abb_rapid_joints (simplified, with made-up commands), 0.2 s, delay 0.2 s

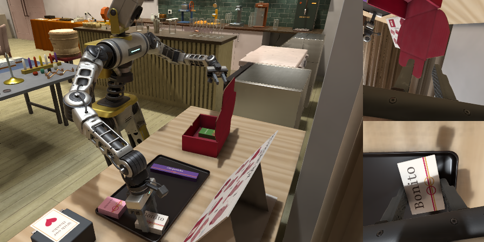R joints 52 63 -67 49 89 -61 -22, 471 -567 804, 19 2 -98, 7 -100 -1, 58. L joints 16 62 -19 105 122 -42 118, 485 221 1016, 50 -82 -28, 85 52 0, 33. Torso joints 438. Base. Camera 784 -1081 1445, -33 83 -45, 93 38 0
T_ROB_R: MoveAbsJ [52.4,62.6,-67.1,49.3,89.2,-60.8,-21.9], v10, fine, tool0;
T_ROB_R: g_MoveTo 57.6;
T_ROB_L: MoveAbsJ [15.6,62.2,-18.9,104.8,121.9,-42.3,118.4], v10, fine, tool0;
T_ROB_L: g_MoveTo 33.2;
Set_torso [438.0];
Set_base [0.0,0.0,0.0];

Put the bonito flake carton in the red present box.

T_ROB_R: MoveAbsJ [55.4,66.9,-67.8,57.0,88.1,-64.2,-17.2], v200, fine, tool0;
T_ROB_R: g_MoveTo 54.3;
T_ROB_L: MoveAbsJ [15.6,62.2,-18.9,104.8,121.9,-42.3,118.5], v10, fine, tool0;
Set_base [-0.1,0.0,0.0];
